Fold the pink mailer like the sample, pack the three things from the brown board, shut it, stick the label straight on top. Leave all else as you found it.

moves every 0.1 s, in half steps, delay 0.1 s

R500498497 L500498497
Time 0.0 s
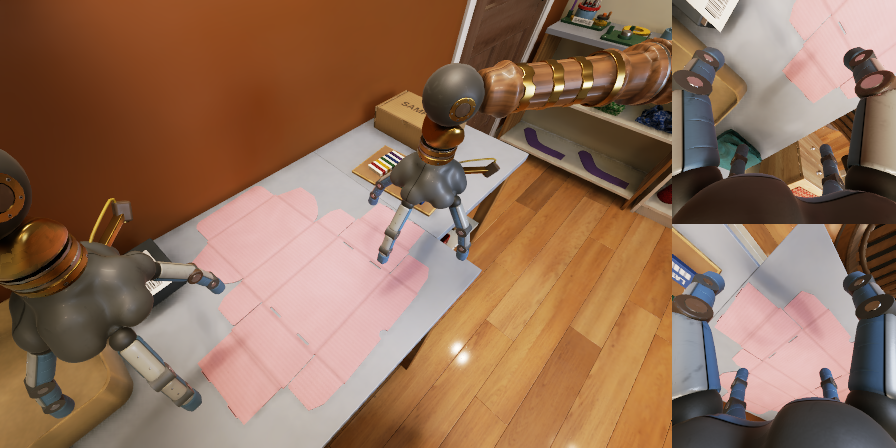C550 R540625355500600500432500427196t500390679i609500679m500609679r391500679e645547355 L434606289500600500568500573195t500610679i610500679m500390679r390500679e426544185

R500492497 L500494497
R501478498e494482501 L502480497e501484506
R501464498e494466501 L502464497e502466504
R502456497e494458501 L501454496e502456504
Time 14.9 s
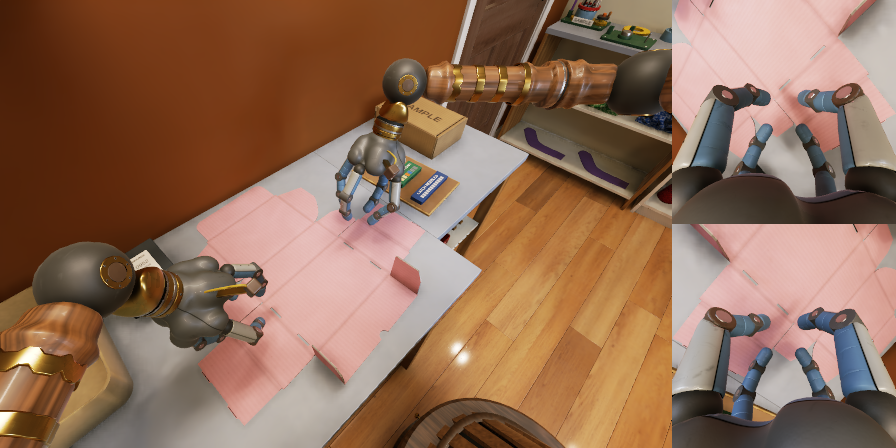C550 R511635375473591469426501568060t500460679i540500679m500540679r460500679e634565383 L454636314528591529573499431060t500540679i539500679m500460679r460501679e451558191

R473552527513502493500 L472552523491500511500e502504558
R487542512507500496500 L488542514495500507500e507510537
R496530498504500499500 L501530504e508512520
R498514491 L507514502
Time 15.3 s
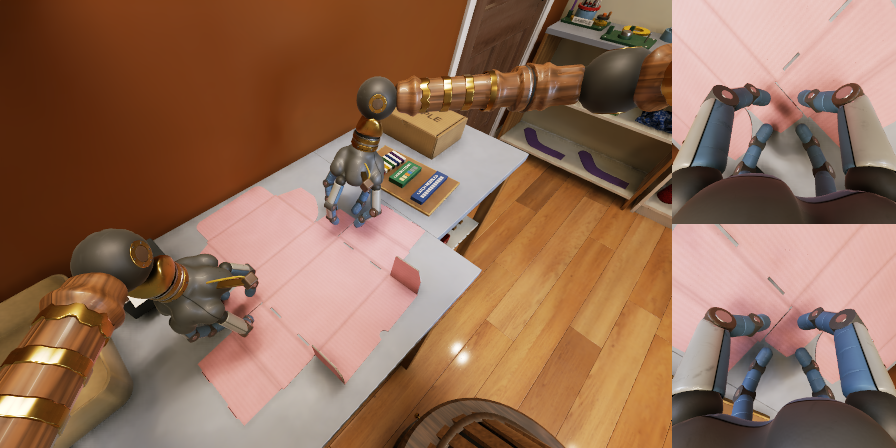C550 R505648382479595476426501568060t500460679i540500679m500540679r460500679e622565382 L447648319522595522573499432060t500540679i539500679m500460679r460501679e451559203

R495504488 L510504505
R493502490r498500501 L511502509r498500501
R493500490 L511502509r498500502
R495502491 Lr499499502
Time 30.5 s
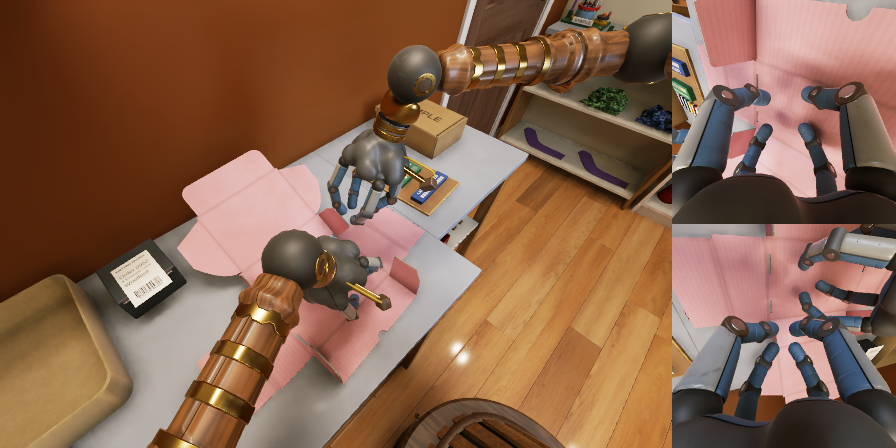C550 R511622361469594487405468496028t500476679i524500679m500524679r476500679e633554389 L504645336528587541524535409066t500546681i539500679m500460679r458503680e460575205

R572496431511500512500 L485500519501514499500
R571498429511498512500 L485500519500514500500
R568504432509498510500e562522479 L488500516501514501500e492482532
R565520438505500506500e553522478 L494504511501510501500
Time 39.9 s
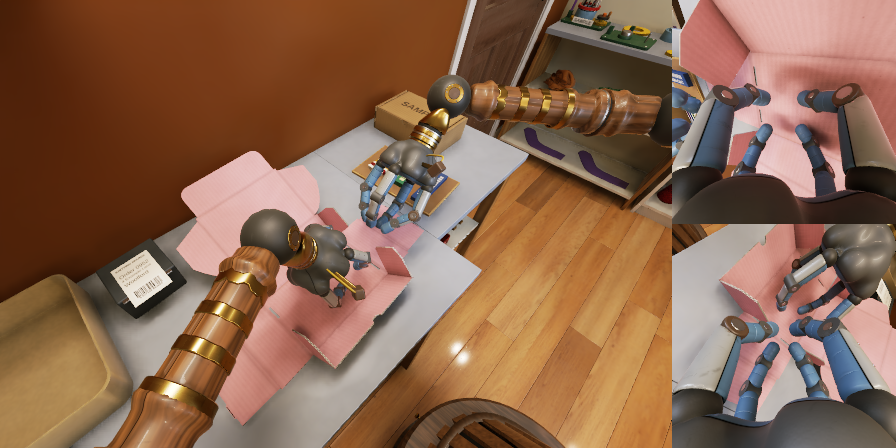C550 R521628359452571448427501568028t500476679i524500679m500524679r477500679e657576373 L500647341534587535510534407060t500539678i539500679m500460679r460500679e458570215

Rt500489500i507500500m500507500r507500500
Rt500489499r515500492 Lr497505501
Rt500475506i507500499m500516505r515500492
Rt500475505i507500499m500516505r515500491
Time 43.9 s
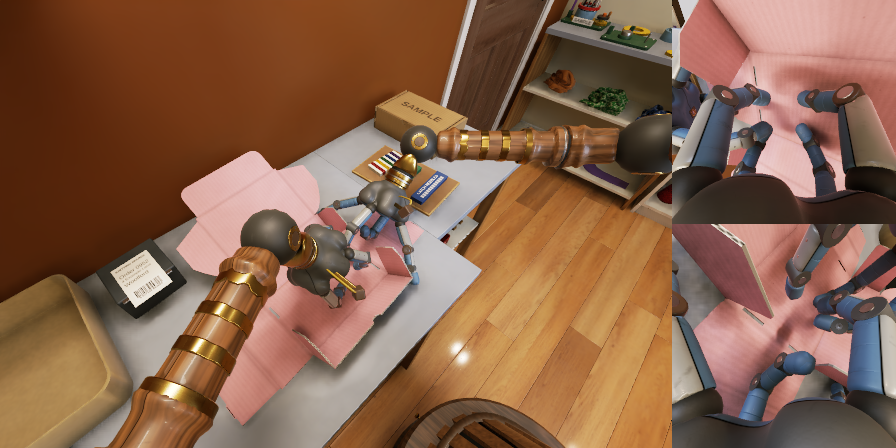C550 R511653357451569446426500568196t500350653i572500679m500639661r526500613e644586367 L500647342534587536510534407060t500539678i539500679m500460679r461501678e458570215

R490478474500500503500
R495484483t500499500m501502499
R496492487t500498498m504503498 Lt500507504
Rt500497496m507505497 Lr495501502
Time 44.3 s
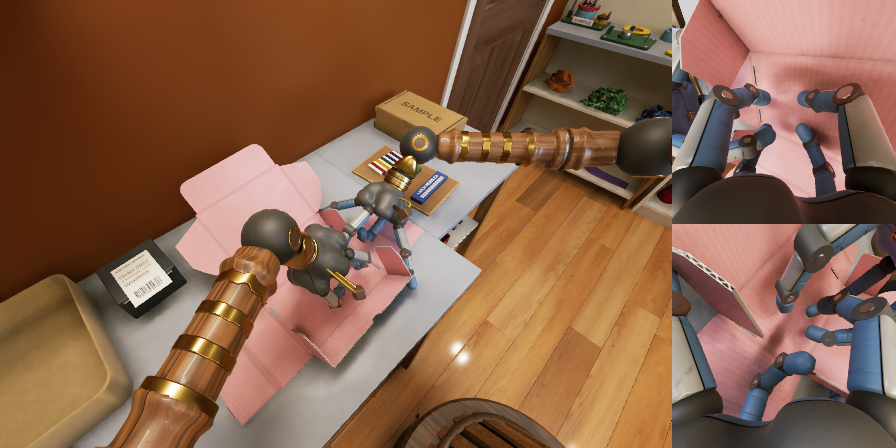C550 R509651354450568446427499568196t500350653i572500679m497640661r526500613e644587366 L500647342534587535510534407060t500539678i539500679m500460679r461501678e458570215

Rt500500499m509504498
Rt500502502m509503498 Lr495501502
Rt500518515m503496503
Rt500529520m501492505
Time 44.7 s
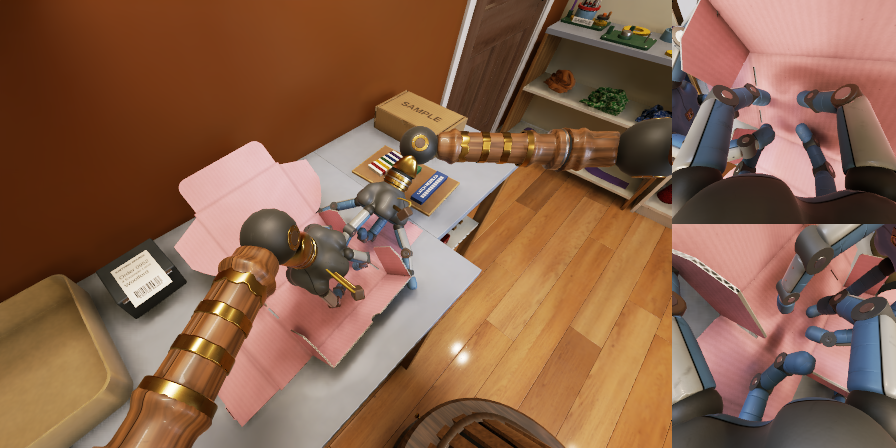C550 R509651354450568446427500568196t500351654i572500679m503644658r526500613e644588366 L500647341534587535510534406059t500538679i539500679m500460679r460501679e458569215

Rt500525518 Lt500508503
Rt500525516 Lr495500502
Rt500526513
Rt500528512m502497502
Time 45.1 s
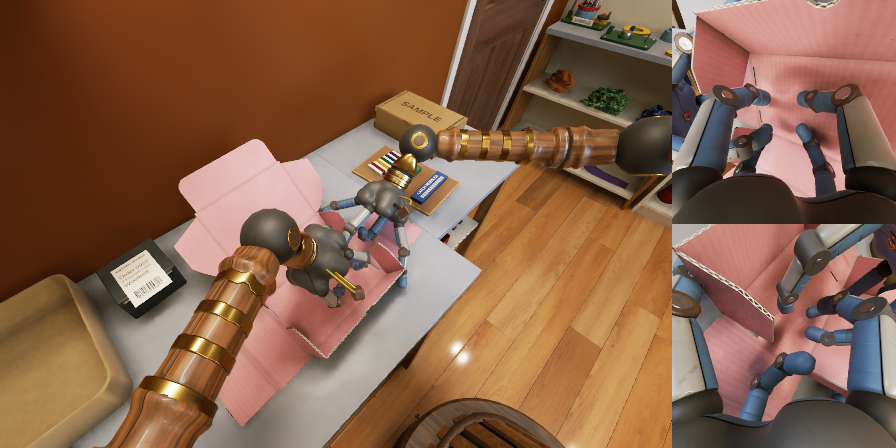C550 R509650354451568445426500567196t500374671i572500679m501640661r526500613e644587367 L500647341534587535510534406059t500539679i539500679m500460679r460501679e458569215

Rt500529511
Rt500529508 Lt500509503
Lr495499502
hold
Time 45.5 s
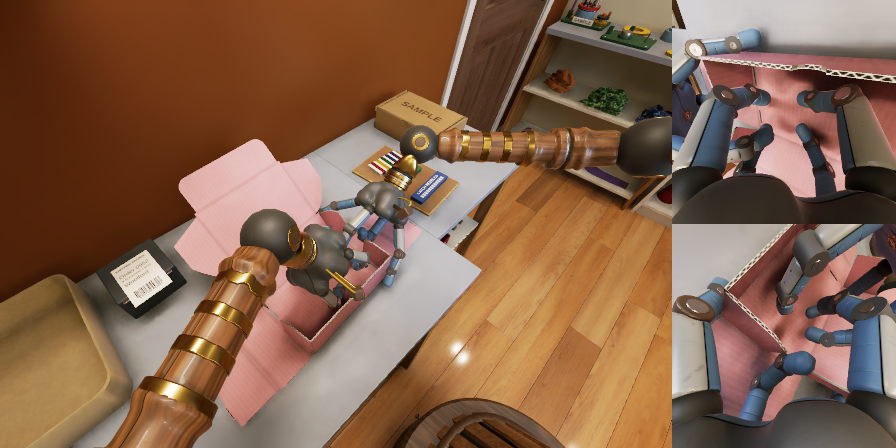C550 R509650353450568446427500568196t500402682i572500679m502639661r526500613e644587366 L500647341534587535510534406059t500538679i539500679m500460679r460501679e458569215

Rt500507499
Rt500504498
Rt500502497m502496502r500499500 Lt500509503
R497498494499500501500t500507498
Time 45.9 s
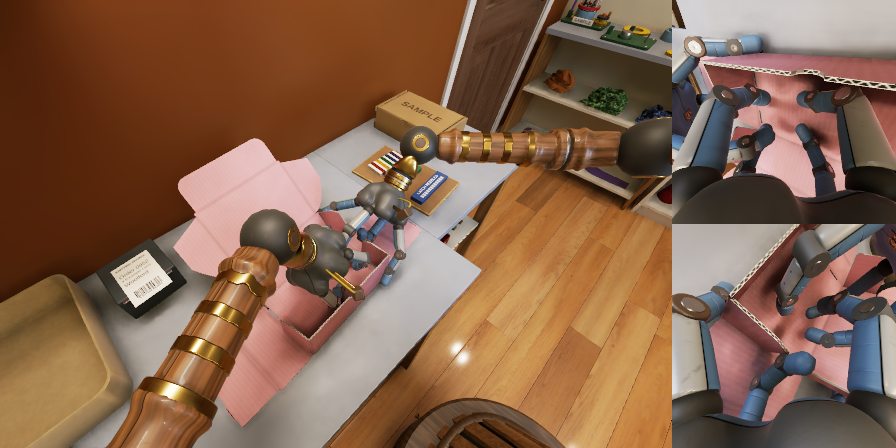C550 R509650353450568447427500568196t500404680i572500679m502639661r526500613e645587366 L500647341534587535510534407058t500538678i539500679m500460679r460500679e458569215

R502490493496498504500t500515500 Lt500510503
R505484493493498504500t500525501
R506482497493498504500
R506482497491498505500e501500501
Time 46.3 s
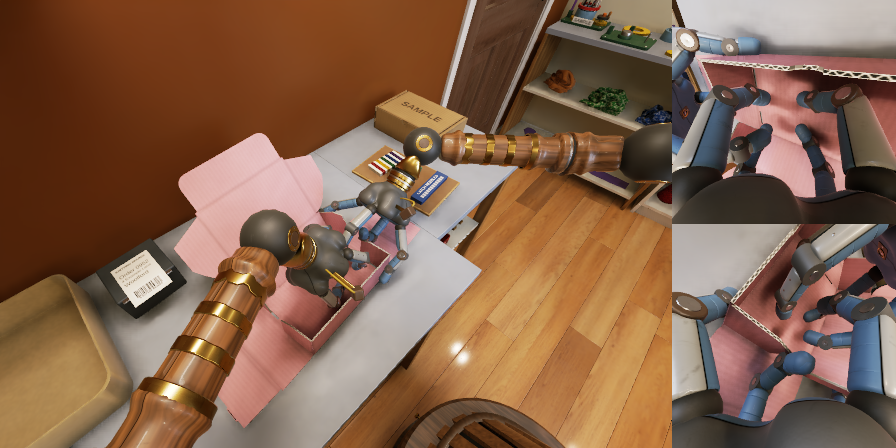C550 R510648352447564445427499569196t500415679i572500679m503636662r526500613e646589364 L500647342533587536510535407058t500538678i539500679m500460679r460499679e458570215

R504482499491498505500t500515499m501498501 Lt500511503r495500503
R506482500493500507500t500519497m502498501 Lr495501503
R506480500491500508500t500519497m502498501 Lt500512504
R507480499491500508500t500520496m502497501
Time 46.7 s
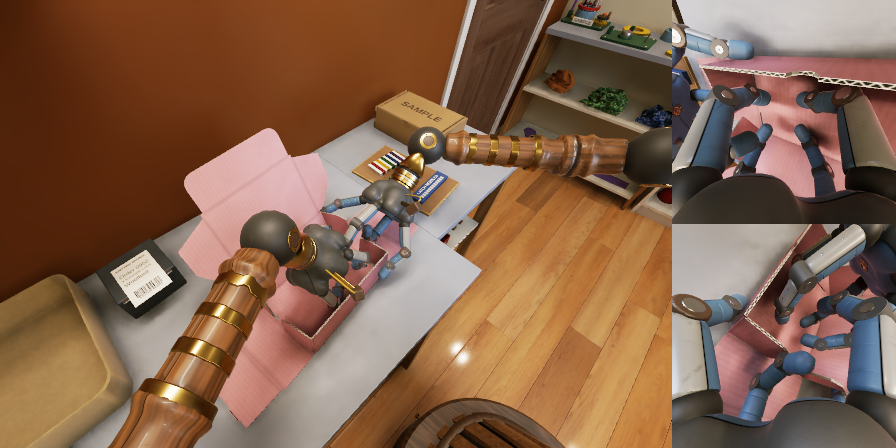C550 R511645351445559441427500568190t500426678i572500679m503635663r526499613e648590363 L500647342533587537510535407058t500537678i539500679m500460679r460498679e458570214

R507480502493500507500t500516498 Lr495503502
R504482502494500505500t500512500m503497501 Lt500513504
R504486502494500505500
R504488499494500505500 Lr495504502
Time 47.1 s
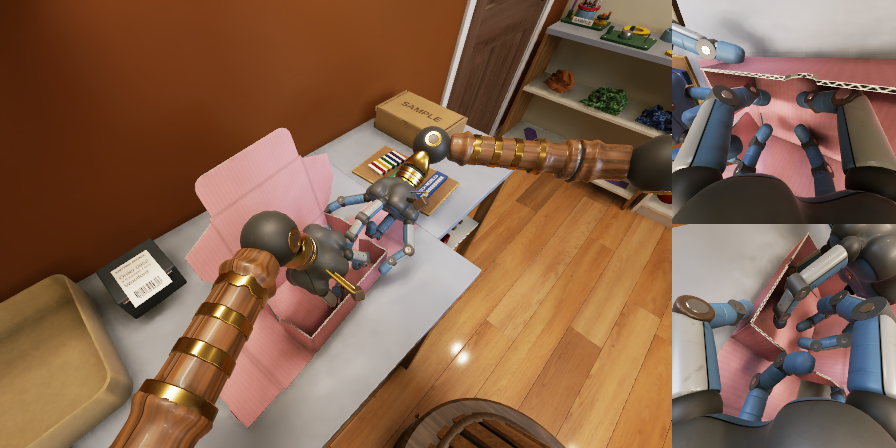C550 R512642351442553438427500568180t500433678i572500679m503632664r526499613e650592360 L500647342533587537510536407058t500538678i539500679m500460679r460498679e458570214

R504488499496500504500
R504488499496500504500 Lt500514504r495505502
R504490496497500506500t500483500m502498501
R504490496497500506500t500473499
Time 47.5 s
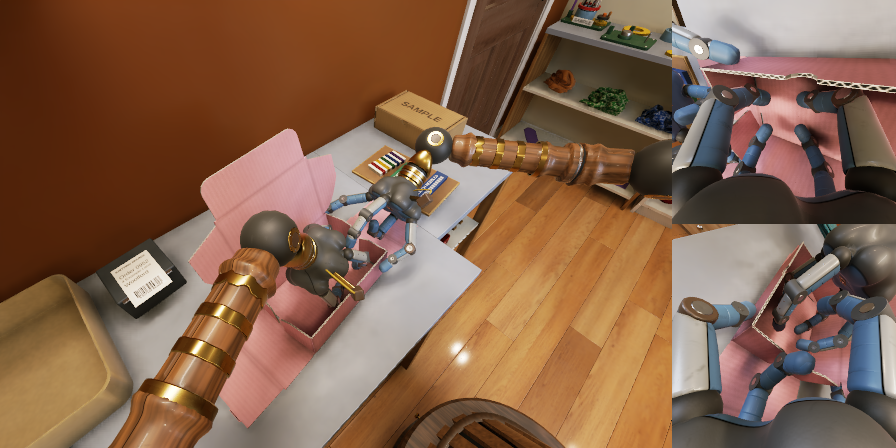C550 R513641350441549436427501568177t500436679i572500679m504632665r526499613e651594358 L500647342533587537510536407058t500538678i539500679m500460679r460498679e458570214

R504490496497500506500t500471498m503497501 Lr495505501
R504492496t500480497 Lr495505501
R503494497501500504500t500499500
Rt500521502 Lt500513505
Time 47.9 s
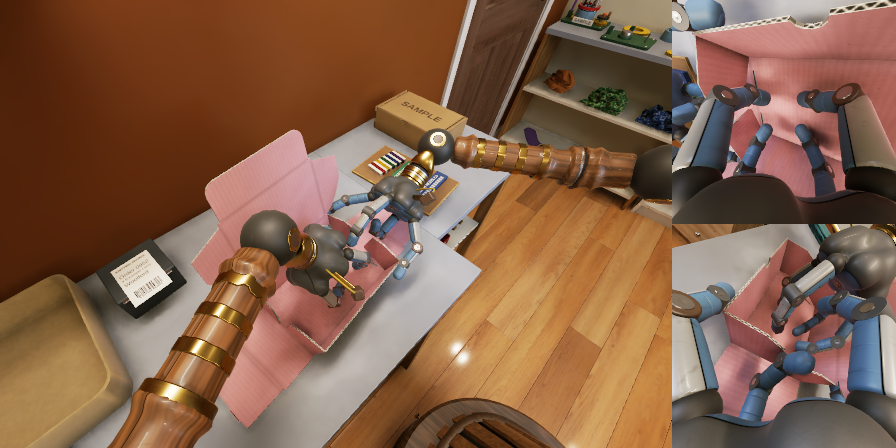C550 R514639350440546434427502568196t500403676i572500679m502630665r526499613e652595357 L500647342534587536510535407059t500539678i539500679m500460679r460499679e458570215

Lr495506502
Rt500529500
Rt500527499m498495505
Rt500525498
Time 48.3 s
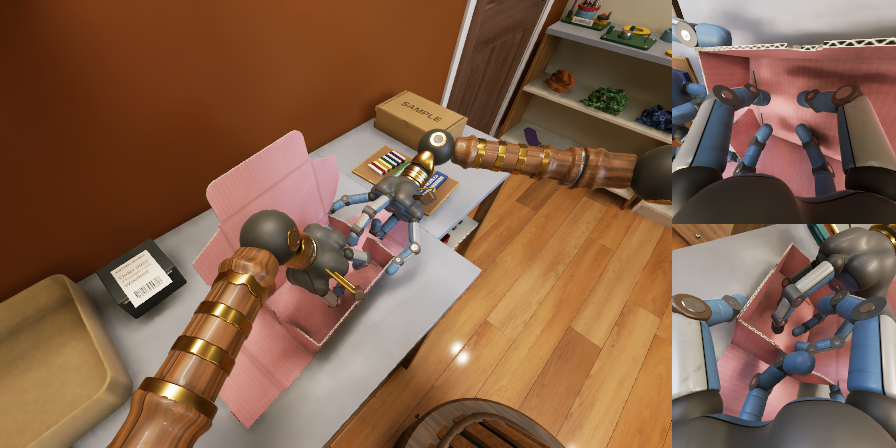C550 R514639350440545434427502568183t500427679i572500679m502630665r526499613e652595357 L500647342534587536510535407059t500539678i539500679m500460679r460500679e458570215

Rt500523498 Lr495505501
Rt500522497m500495504
R500500500m500495504
Rt500521497m499495504 Lt500513504
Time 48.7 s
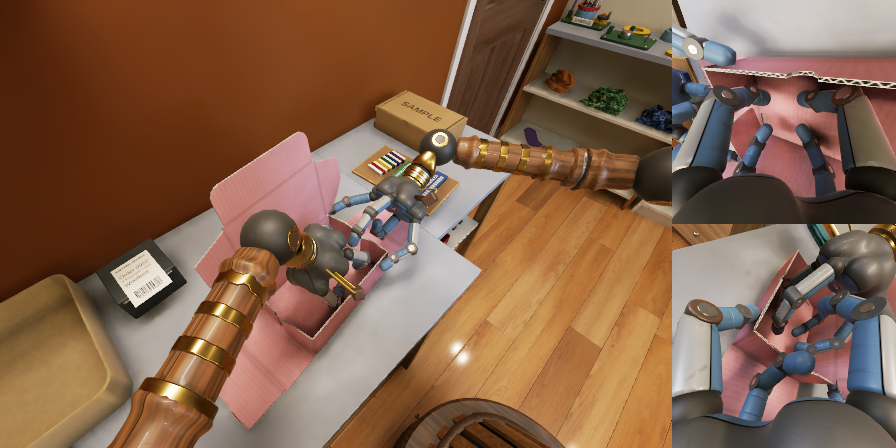C550 R514639349439545434427501568168t500443679i572500679m499630667r526499613e653595356 L500647342534587536510535407059t500539678i539500679m500460679r459500679e458570215

Rt500521497
hold
Lr497504502
hold
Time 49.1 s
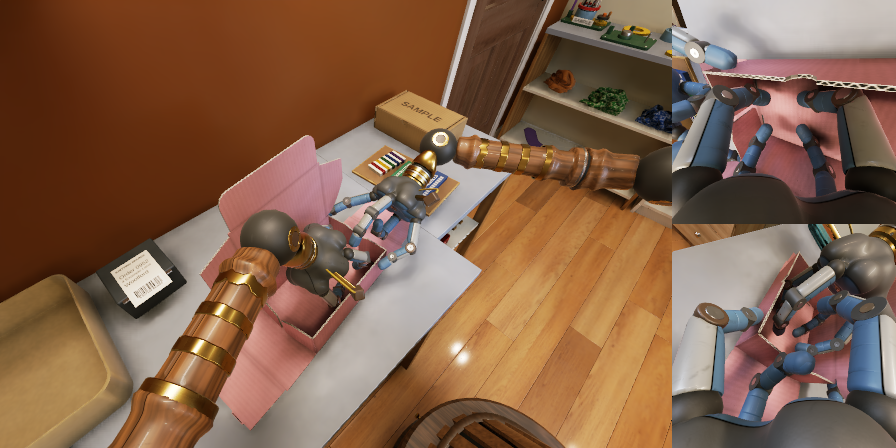C550 R515639349440545434426500567163t500448680i572500679m499630668r526499613e653595356 L500647342534587536510535407059t500538678i539500679m500460679r459501679e458570215

hold
L493474487491494505500
L480432478482488513500r498504502
Rt500494499 L474404472487488512500t500502501r501499500e464432503
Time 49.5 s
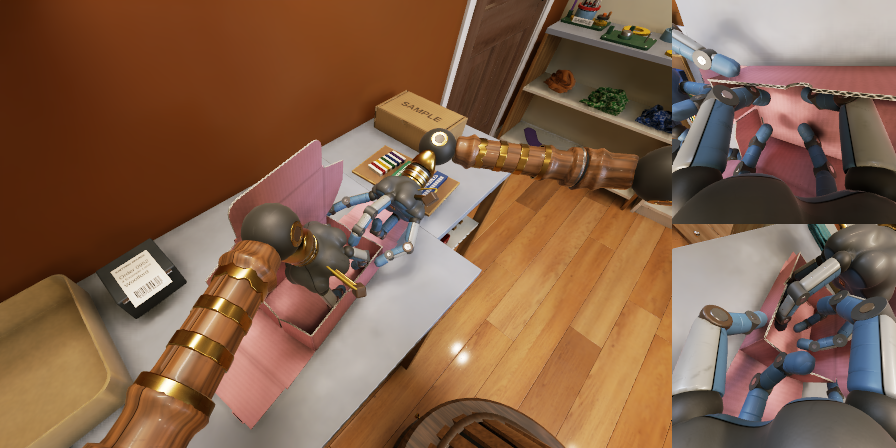C550 R514639350440545434426500568156t500455679i572500679m499631668r526499613e653595356 L498643340529590533511531406069t500549682i539500679m500460679r457504680e457568215

Rt500488499m498494504 L482402462493492507500t500496499r503496499e465436486
Rt500485499 L482414454496492501500t500491497r503496498
Rt500489499 L483432455496490498500t500491497
Rt500499500 L489462470497494497500
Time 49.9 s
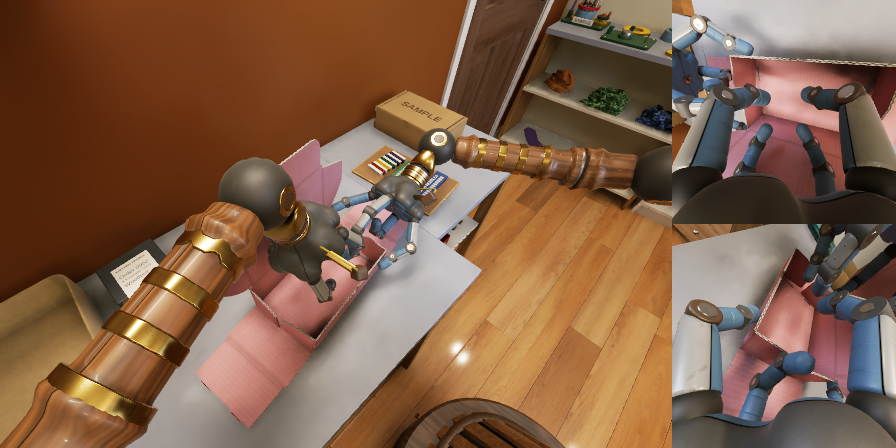C550 R514639350439545435427500568170t500441678i572500679m498630669r526499613e653596356 L493624332523593530517527405064t500544680i539500679m500460679r460501679e450555212

Rt500512501m498495504 L498488489
L500498500499500499500
hold
hold
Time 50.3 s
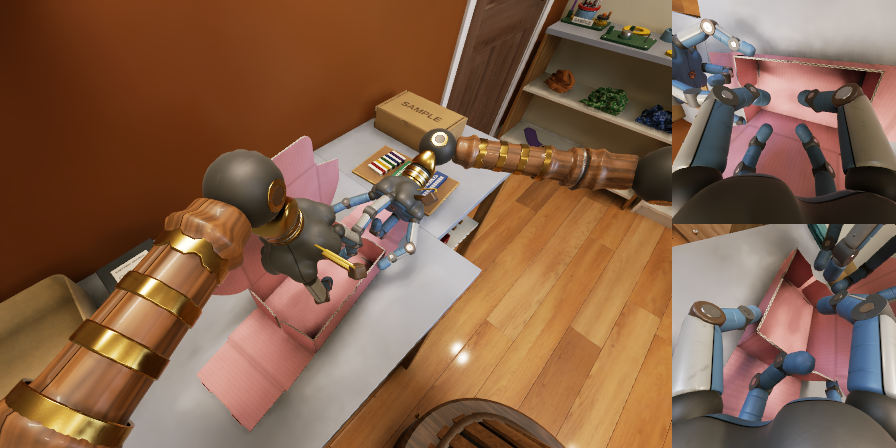C550 R514639350439545435427500568165t500446680i572500679m497631669r526499613e653596356 L492621330523593529519525405060t500540679i539500679m500460679r460500679e449554209

L487494477497486497500t500505500i506500500m500494500r495500500
L474492456495472491500t500511500i511500500m500489500r489500500
L468492448492468488500t500516500i516500500m500484500r484500500e499504446
L468496448492468488500t500513500i514500500m500486500r486500500e501502450
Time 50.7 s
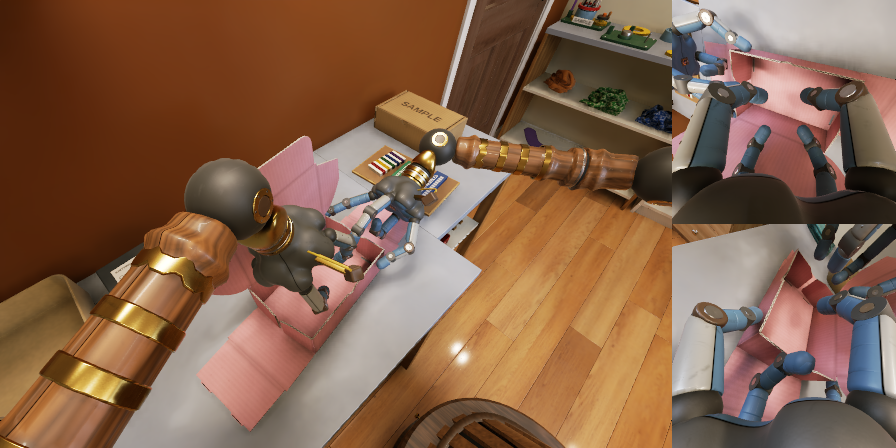C550 R514639350439545435427500568165t500447680i572500679m497630669r526499613e653596356 L488620324523593530533521408074t500547679i546500679m500453679r454500679e449555203

L469496452491466490500m500491500
L469498452491466490500
L468498451491468490500
L468498451492468488500
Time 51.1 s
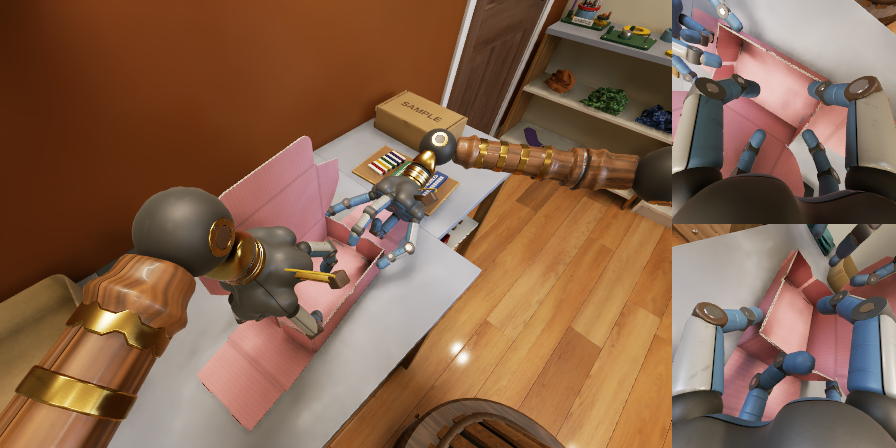C550 R514639350439545435427500568165t500447680i572500679m497631669r526499613e653596356 L481619314523593530557512419096t500558679i557500679m500442679r443500679e449556191

L465502450492470491500e508502455
L462510450490472493500e506498456
L457522450492478494500
L451534450493484498500
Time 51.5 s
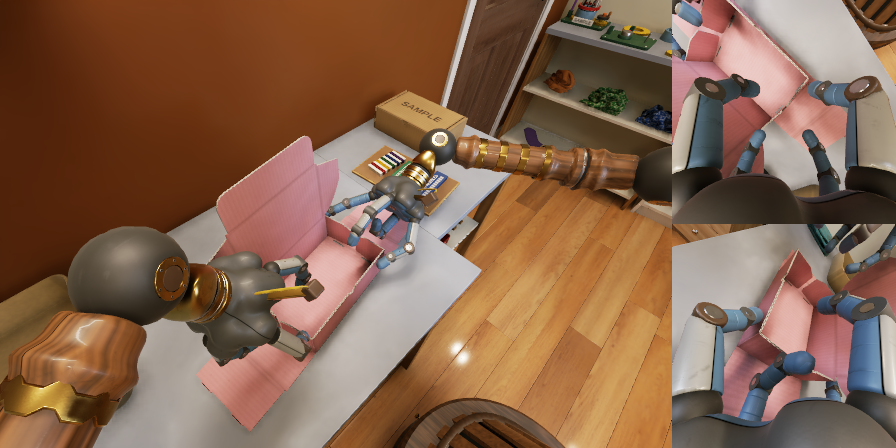C550 R514639350439545435427500568165t500447680i572500679m497631669r526499613e653595356 L473621303523593529574503433096t500558679i558500679m500442679r442500679e451557179

L447546448493492501500
L441554448494496503500e510504469
L438560448494498503500e510504472
L441558451494500505500e509506478
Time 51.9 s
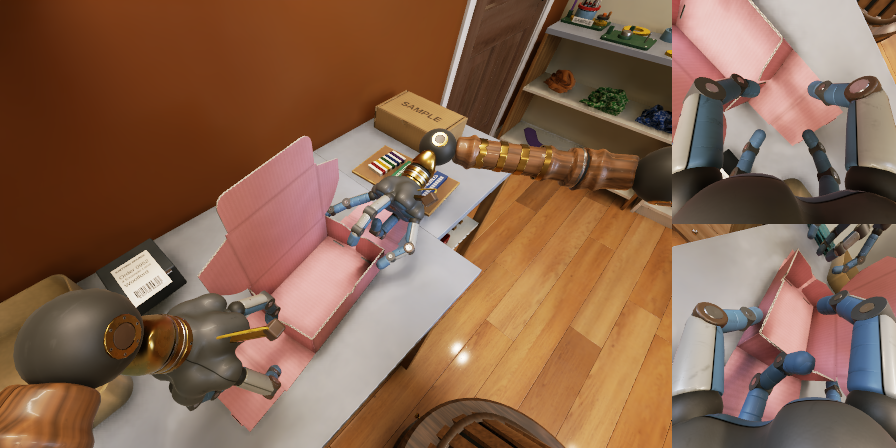C550 R514639350439545435427500568165t500447680i572500679m497631669r526499613e653596356 L460632291521594526578500438096t500558679i558500679m500442679r442500679e454559170

L466536469e505504490
L491510490
hold
hold
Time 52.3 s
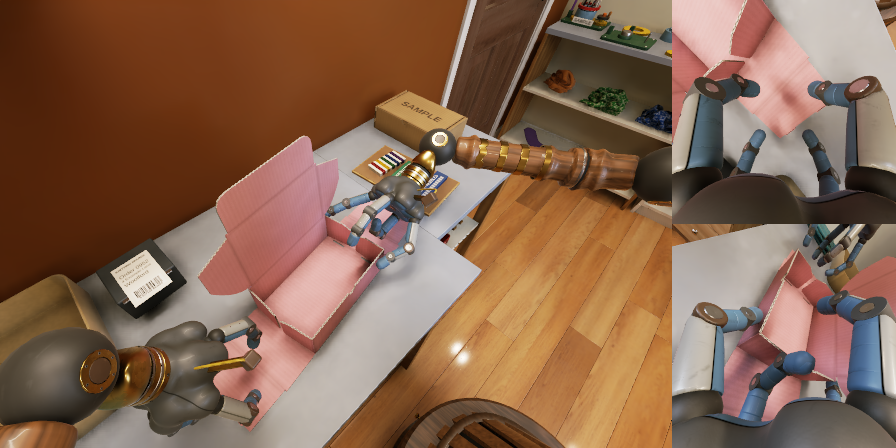C550 R514639350439545435427500568164t500447680i572500679m497631669r526499613e653596356 L453638286520595525578500438096t500558679i558500679m500442679r442500679e456560166

hold
hold
hold
L503498500
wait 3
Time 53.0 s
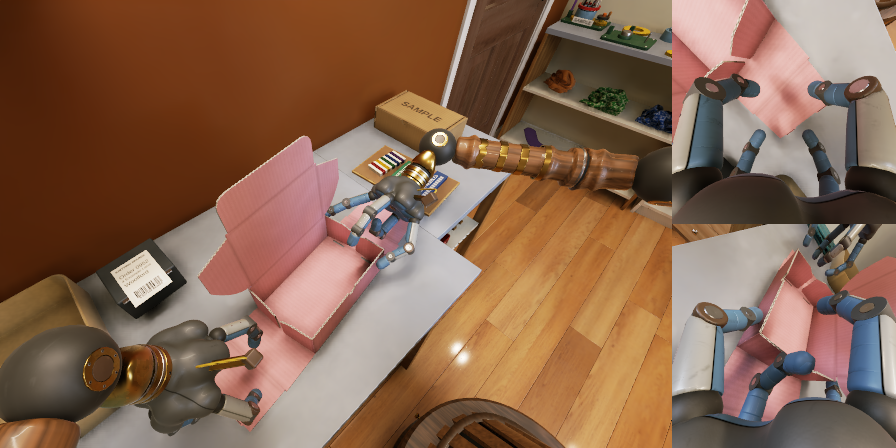C550 R514639350439545435427500568164t500447680i572500679m497631669r526499613e653596356 L454638286519595524578500438096t500558679i558500679m500442679r442500679e456560166

L501524499500498500500
L500546497500496500500
L501544499
L503530500
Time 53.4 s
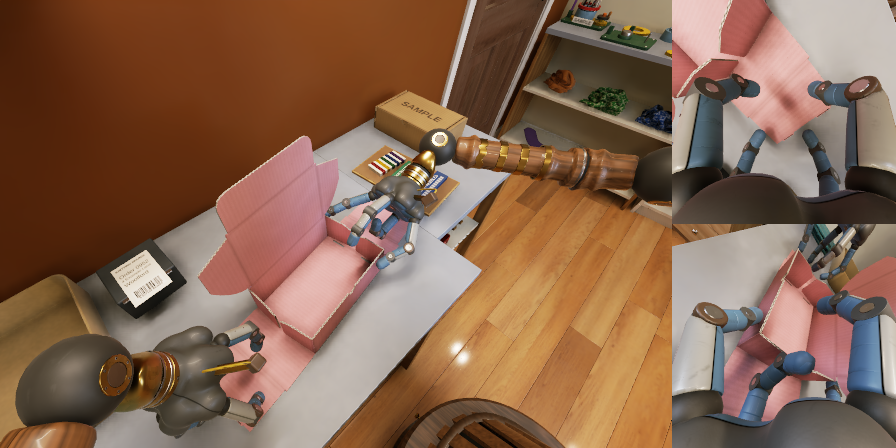C550 R514639350439545435427500568164t500447680i572500679m497631669r526499613e653596356 L454645286519595524579500439096t500558679i558500679m500442679r442500679e457563167

L504514502
L503504500
Lr498500501
hold
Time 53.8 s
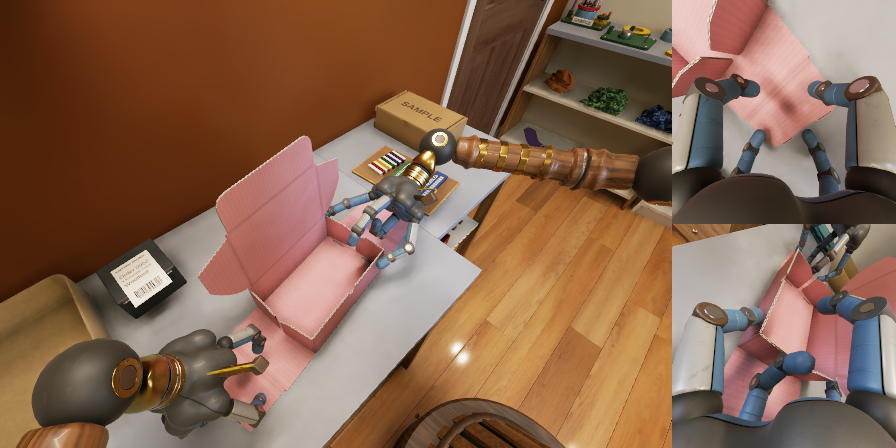C550 R514639350439545435427500568164t500447680i572500679m497631669r526499613e653596356 L454647286518595524579500439096t500558679i558500679m500442679r444500678e458564167

Rt500505499m503499500 Lr497500502
Rt500508497m503490506
Rt500510496
Rt500512495 Lr496499502
Rt500511496
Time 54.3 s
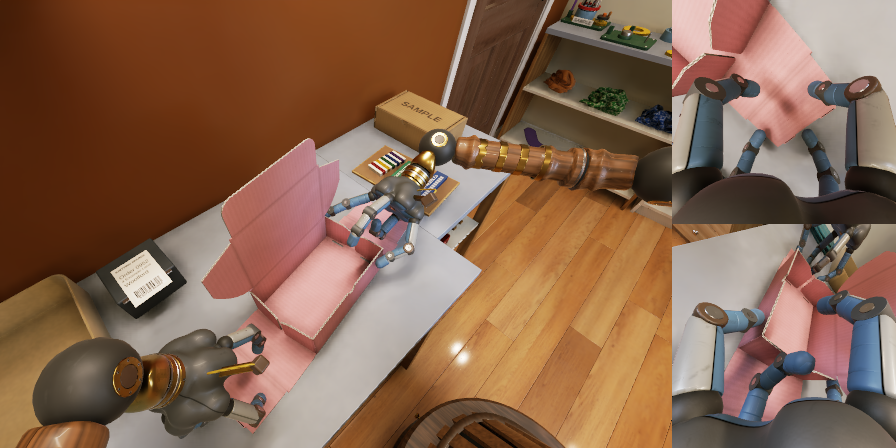C550 R514639350439545435427500568158t500451678i572500679m500629671r526499613e653596356 L454647286518595524579500439096t500558679i558500679m500442679r444500678e458564168

Rt500508498 Lr495499502
Rt500505500m500492504
hold
Lr494499502
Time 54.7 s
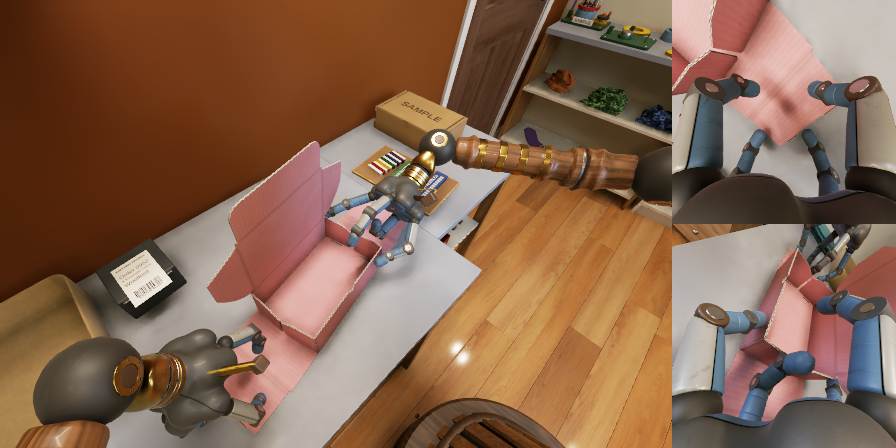C550 R514639350439545435427500568156t500453678i572500679m500628671r526499613e653596356 L454647286518595524579500439096t500558679i558500679m500442679r444500679e458564168

hold
hold
L510504502501498499500r493499502
L515502505501496499500
L520504506503496497500e504506502
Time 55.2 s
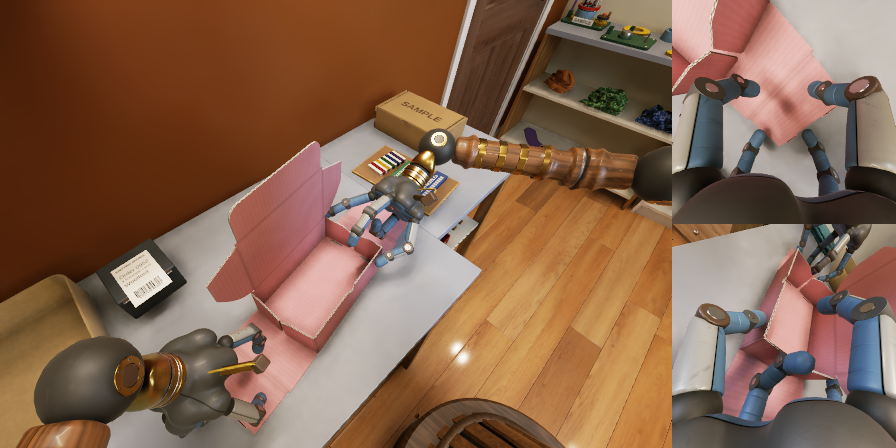C550 R514639350439545435427500568156t500453678i572500679m500628671r526499613e652595356 L454647286518596524580500440096t500558679i558500679m500442679r443499679e458564168

L522504507503496497500
L517506504503496497500r497503501
L510506502r498504501
Lr500505501
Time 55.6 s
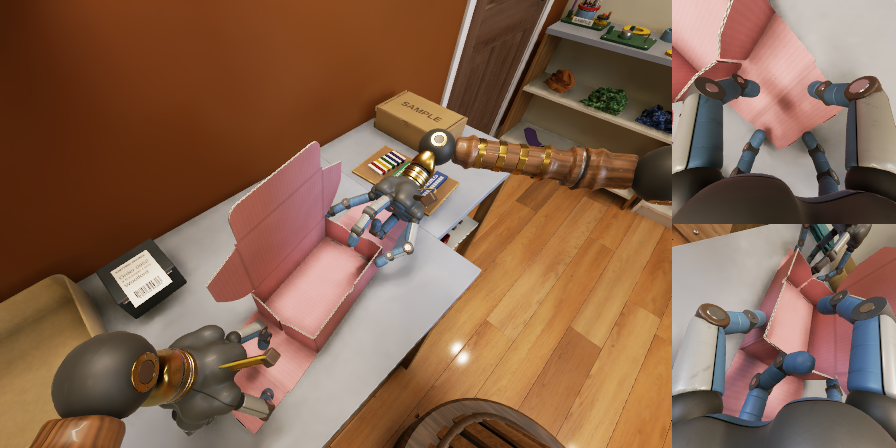C550 R514639350439545435427500568156t500453678i572500679m500628671r526499613e652595356 L457647288516596524582501442096t500558679i558500679m500442679r439496679e458564168

Lr501506501
L507504499506500495500r501507501
L504494496515500486500r502507501
L502482490526500478500r503507501
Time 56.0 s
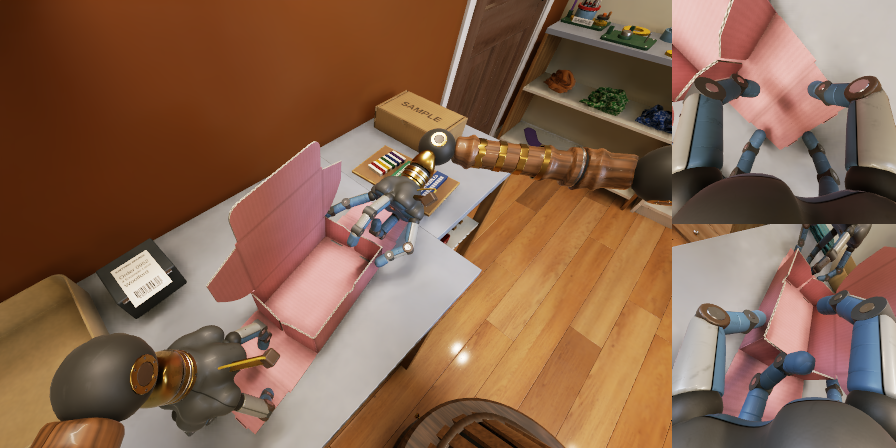C550 R514639350439545435427500568156t500453678i572500679m500628671r526499613e652595356 L457646288518595526581501442096t500558679i558500679m500442679r438498679e458564168

L498476486532498476500r504506500
L495472486535498476500r505504499
L493470490534500477500r507502499e544534462
L496470493529500479500e536530475
